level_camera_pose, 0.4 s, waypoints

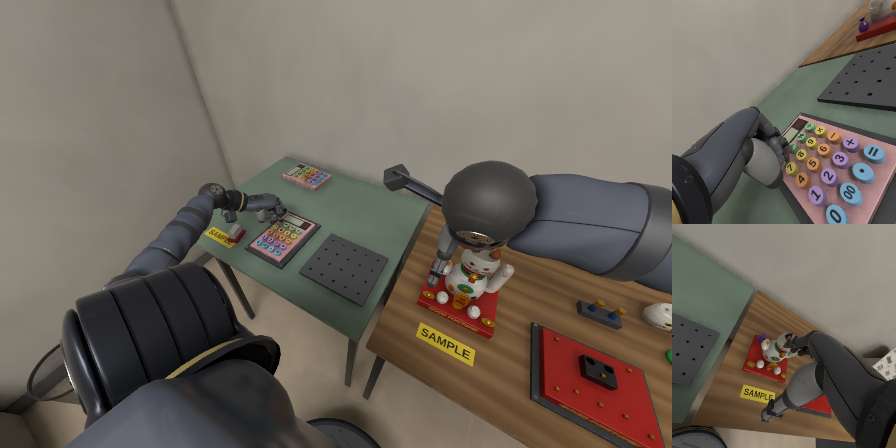R 195 331 258, 0 100 0, 67 0 74, 96, tips 15 -12 123, 21 106 124, 4 106 125, -13 107 122, -28 104 102. L -186 552 586, 33 94 8, -82 33 -47, 0, tips 21 -44 80, 17 -47 124, 6 -44 75, -10 -40 66, -22 -39 60. Base. Camera 602, 0 69 72, 100 0 0
R549583314500600500567500574096t500500500i500500500m500500500r500500500l500500500 L454638396533594508418533453000t500500500i500500500m500500500r500500500l500500500 B500500500

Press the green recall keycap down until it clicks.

L455642398533594509418533453000i500499501
